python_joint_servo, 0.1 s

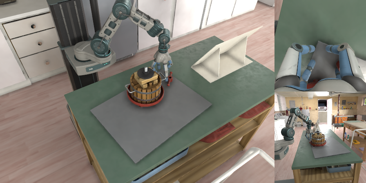R joints -27 -25 26 105 0 50 66, 444 381 893, 0 0 -100, 97 -24 0, 111, tips 0 -36 157, 37 0 158, 0 94 157, -37 0 158. Torso joints 582. Base. Camera 1322 -326 1832, -60 36 -71, 52 86 -1
arm.servo_j([-0.472, -0.442, 0.450, 1.831, 0.002, 0.865, 1.157])
arm.gripper.move(0.111)
arm.move_thumb(0.000, -0.036, 0.157)
arm.move_index(0.037, 0.000, 0.158)
arm.move_middle(0.000, 0.094, 0.157)
arm.move_ring(-0.037, 0.000, 0.158)
torso.move(0.582)
base.move(0.000, 0.000, 0.000)

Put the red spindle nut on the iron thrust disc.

arm.servo_j([-0.479, -0.440, 0.453, 1.813, 0.000, 0.878, 1.156])
arm.gripper.move(0.110)
arm.move_thumb(0.000, -0.036, 0.158)
